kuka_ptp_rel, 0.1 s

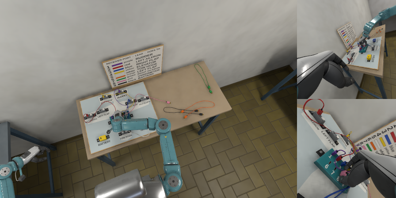R joints 101 18 -92 90 50 -87 71, 606 -75 62, 2 -21 -98, 100 -1 2, 13, tips 15 27 125, 15 67 125, 6 43 73. L joints 128 82 -94 90 129 -78 -25, 472 391 242, -4 -31 -95, -75 63 -17, 15, tips 15 -26 125, 15 -67 125, 6 -43 74. Torso joints 229. Base. Camera 98 -129 1356, 41 -13 -90, -34 -94 -2

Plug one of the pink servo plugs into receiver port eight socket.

R: PTP_REL {A1 -0.66, A2 2.22, A3 1.82, A4 1.15, A5 1.06, A6 1.94, A7 0.30}
R: GRIP(13.2)
L: GRIP(14.8)
